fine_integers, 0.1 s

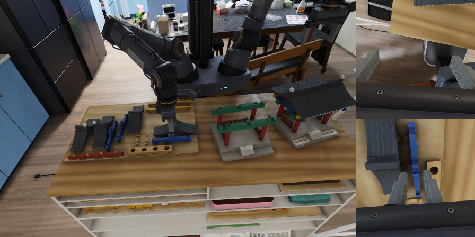R 512 -264 104, 0 0 -100, 99 -12 0, 23. L 340 371 287, 0 0 -100, 0 -100 0, 110. Base. Camera 1066 -274 650, -73 5 -68, 14 99 -8
51159,-26448,10437,23445,20876,28,2327,33955,37102,28732,31400,2,-31,11000,0,0,0

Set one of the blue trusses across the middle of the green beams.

51024,-27216,9438,23429,20870,2,2327,33967,37111,28714,31405,1,-30,11000,0,-1,0
